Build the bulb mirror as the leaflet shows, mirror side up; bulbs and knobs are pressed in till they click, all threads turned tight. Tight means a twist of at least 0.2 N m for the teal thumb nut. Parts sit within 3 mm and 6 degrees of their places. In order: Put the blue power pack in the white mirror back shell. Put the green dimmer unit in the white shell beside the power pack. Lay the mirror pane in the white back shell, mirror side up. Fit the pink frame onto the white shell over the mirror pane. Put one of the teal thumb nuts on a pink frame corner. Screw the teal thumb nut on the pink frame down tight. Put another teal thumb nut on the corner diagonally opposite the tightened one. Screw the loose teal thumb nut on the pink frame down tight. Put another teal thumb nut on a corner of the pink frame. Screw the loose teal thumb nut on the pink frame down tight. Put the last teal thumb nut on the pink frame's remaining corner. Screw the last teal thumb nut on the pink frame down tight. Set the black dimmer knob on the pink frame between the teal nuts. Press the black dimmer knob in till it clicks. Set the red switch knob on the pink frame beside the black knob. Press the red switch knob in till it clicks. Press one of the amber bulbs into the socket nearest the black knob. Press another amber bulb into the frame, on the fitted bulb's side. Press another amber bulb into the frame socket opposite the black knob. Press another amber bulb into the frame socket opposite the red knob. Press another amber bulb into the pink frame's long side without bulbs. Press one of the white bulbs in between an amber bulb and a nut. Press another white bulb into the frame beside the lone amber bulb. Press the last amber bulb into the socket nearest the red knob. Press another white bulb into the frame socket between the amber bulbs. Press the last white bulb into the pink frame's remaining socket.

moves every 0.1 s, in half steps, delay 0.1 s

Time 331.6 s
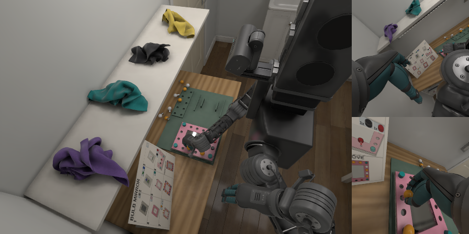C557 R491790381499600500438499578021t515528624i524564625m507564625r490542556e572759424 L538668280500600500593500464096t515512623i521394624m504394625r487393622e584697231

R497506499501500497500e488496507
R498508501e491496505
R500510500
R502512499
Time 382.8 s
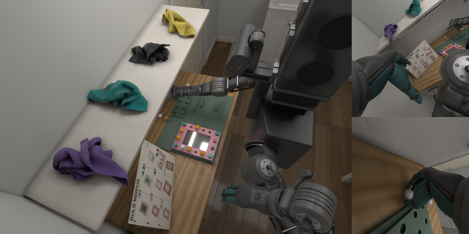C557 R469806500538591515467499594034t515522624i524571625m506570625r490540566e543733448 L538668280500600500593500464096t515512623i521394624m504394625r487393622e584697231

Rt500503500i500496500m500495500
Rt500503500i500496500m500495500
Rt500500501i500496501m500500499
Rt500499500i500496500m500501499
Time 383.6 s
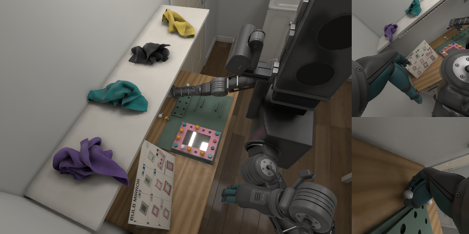C557 R469806500538591515467499594025t515523624i524562626m506564625r490540566e543733448 L538668280500600500593500464096t515512623i521394624m504394625r487393622e584697231

R500496500i499496499
R504476494499500503500t501509498r500500497
R509454484498502507500t501510498i499494498m500495498r500500497
R523450464500504513500t501511498
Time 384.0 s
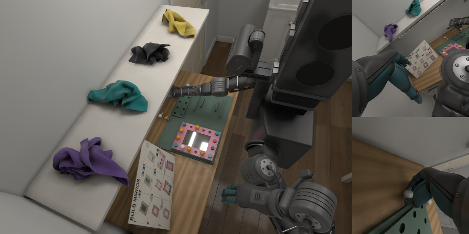C557 R469804499537592514467499594023t515526624i524563626m506564625r490540563e545735449 L538668280500600500593500464096t515512623i521394624m504394625r487393622e584697231

R533458445500506517500t501512498i499493498m500494498r500500497
R544464433499506522500t502514497
R552460420499508528500t502515496i499493498m499494497r500501497
R559456404497512533500e594558477
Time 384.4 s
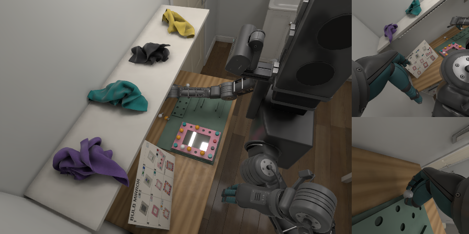C557 R474794489526596513470495595022t515526625i524563625m507563625r490540559e561748449 L538668280500600500593500464096t515512623i521394624m504394625r487393622e584697231

R567464393496512536500
R569474390497512537500m500494498r500501499
R571490385495514538500
R568498384493514539500
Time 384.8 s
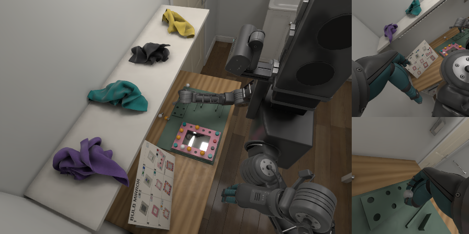C557 R487787468501599511480490597021t515527624i524563625m506563625r490542557e581759442 L538668280500600500593500464096t515512623i521394624m504394625r487393622e584697230

R569502386493514539500e602520446
R570502387492512537500e601510451
R570502387490512538500e596502476
R569504386490512538500e589494487
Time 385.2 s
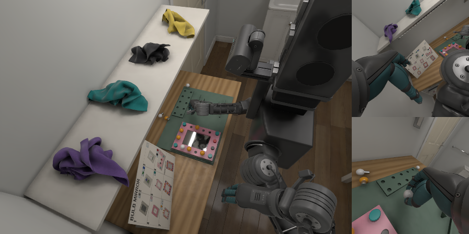C557 R500786444474596507492490599022t515527624i524563625m506563625r490542556e603764431 L538668280500600500593500464096t515512623i521394624m504394625r487393622e584697231

R567504393490512538500e586490479
R561506399489510534500e578486469
R544518427492506524500
R524530460497502514500t500511497i499494498r499501499
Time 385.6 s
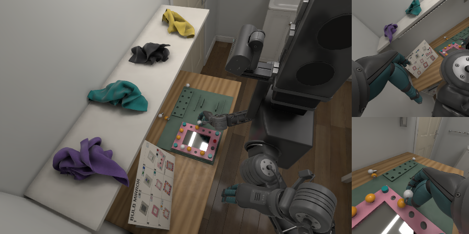C557 R514787421449586503501497600022t515527624i524563625m506563625r490542556e621762426 L538668280500600500593500464096t515512623i521394624m504394625r487393622e584697230

R509524484t500509498i499495499m500495499
R502510495498500501500
hold
hold
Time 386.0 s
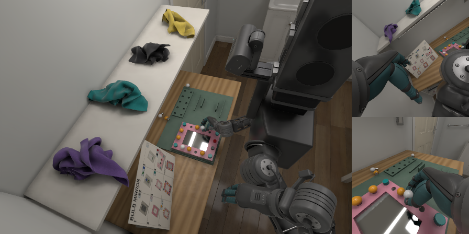C557 R517791415444583502502499600022t514526624i524563626m506563625r489543555e626761425 L538668280500600500593500464096t515512623i521394624m504394625r487393622e584697231

R501502502493504498500
R499504504487506498500
R499506504
R499506503
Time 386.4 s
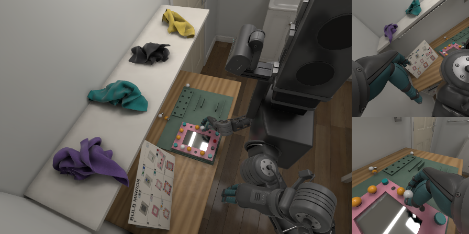C557 R516791415444583499505504600022t514526624i524563626m506563626r489543555e626761424 L538668280500600500593500464096t515512623i521394624m504394625r487393622e584697231

R497506499e493502511
R494504500e487504517
R494502502e488504513
R496502499
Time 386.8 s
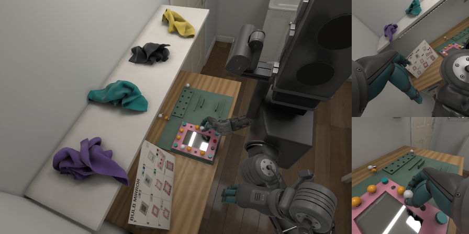C557 R516792416444583499505505600022t514526624i524563626m506563626r489543555e625761426 L538668280500600500593500464096t515512623i521394624m504394625r487393622e584697230

R499506498500500506500
R502506499500500513500
R511508500500498519500
R513510500501498525500
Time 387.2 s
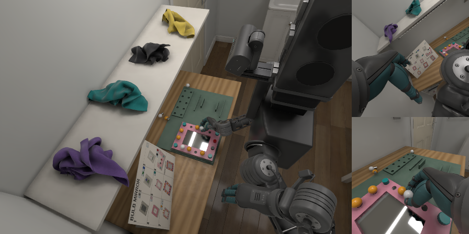C557 R515793416441581499505505600022t514526624i524563626m506563625r489543555e625761427 L538668280500600500593500464096t515512623i521394624m504394625r487393622e584697230

R515510501500500530500
R515510499500500530500
R513508500499498528500
R511506500500498523500
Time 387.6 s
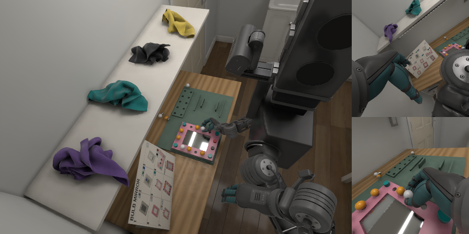C557 R518795416426567498503506600022t514526624i524563626m506563626r489543555e633758432 L538668280500600500593500464096t515512623i521394624m504394625r487393622e584697230

R506504500
R502502499499500504500
hold
hold
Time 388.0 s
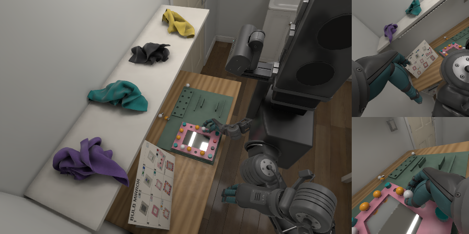C557 R519795415419559497501506600022t514526624i524563626m506563626r489543555e635757434 L538668280500600500593500464096t515512623i521394624m504394625r487393622e584697230

R500508500t502512497i499494498m500494497
R500518500t503519495i499491497m500491496r500500501
R500522500t503520495e493502505
R502524499t501523493i498489497m499490496
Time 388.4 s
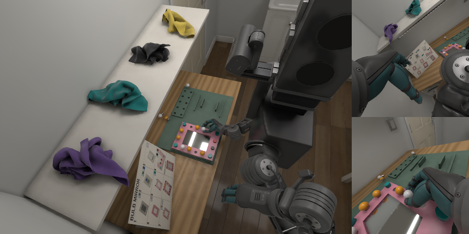C557 R519796415419559497501506600022t515526624i524562625m506562625r489543556e635757434 L538668280500600500593500464096t515512623i521394624m504394625r487393622e584697230

R502522499t500526492i498487496m499489496
R504518499501500497500t500528490i497485495m499489495r500500499
R504510499t500530489m499488495
R502502499
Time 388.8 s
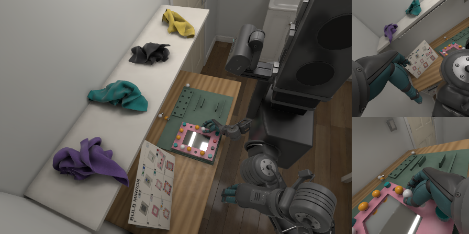C557 R519797416418558498501506600020t518526624i525563626m506561624r489543556e635757435 L538668280500600500593500464096t515512623i521394624m504394625r487393622e584697231

R502494499
R500488500
Rt502526491i497487495m500489495
Rt503528490i497486495m500488494
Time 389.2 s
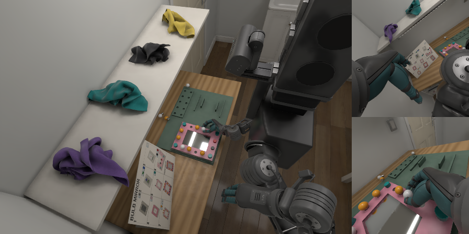C557 R519797415419559498501505600020t516527624i524562626m505561625r489543555e635757435 L538668280500600500593500464096t515512623i521394624m504394625r487393622e584697230

R500494500t504529489i498485495m500487494
hold
hold
Rt504528490i497486495
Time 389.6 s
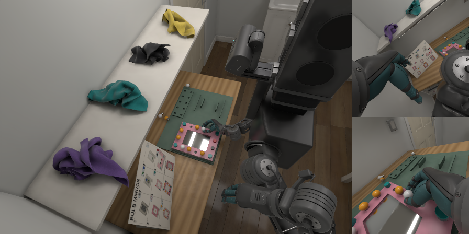C557 R519796415419559498501505600020t515527624i525562625m505561625r489543555e635757435 L538668280500600500593500464096t515512623i521394624m504394625r487393622e584697230

Rt502514497i498493498m500494498
Rt500499500i500501500m500501500
Rt500498500i500502500m500502500
R500496500t500496500i500504500m500504500
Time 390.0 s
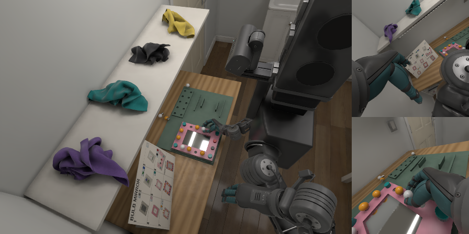C557 R519796415419559498501505600022t515526625i524563626m505562625r489543555e635757435 L538668280500600500593500464096t515512623i521394624m504394625r487393622e584697230

Rt500489500i500513500m500511500r500499503
Rt500492500i500511500m501513500r501497506
Rt500496500m501509500r501498507
Rt500501500m501502500r500499506
